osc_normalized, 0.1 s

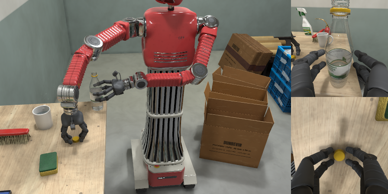R 630 -531 14, 0 0 -100, 19 -98 0, 30, tips 18 -23 146, 18 23 146, -18 23 146, -18 -23 146. L 372 -442 99, 5 -97 -22, -100 -5 0, 75, tips 18 45 147, 18 -45 147, -18 -45 147, -18 46 147. Camera 1549 -323 790, -84 10 -53, 11 99 1

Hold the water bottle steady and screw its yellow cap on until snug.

[0.002, 0.000, 0.003, 0.000, 0.000, 0.000, 0.61, 0.000, 0.016, -0.001, 0.000, -0.012, -0.002, 0.000, -0.012, -0.002, 0.000, 0.013, -0.001, 0.000, 0.000, 0.000, 0.000, 0.000, 0.000, -0.08, 0.000, -0.012, 0.000, 0.000, 0.015, 0.000, 0.000, 0.015, 0.000, 0.000, -0.016, 0.000]
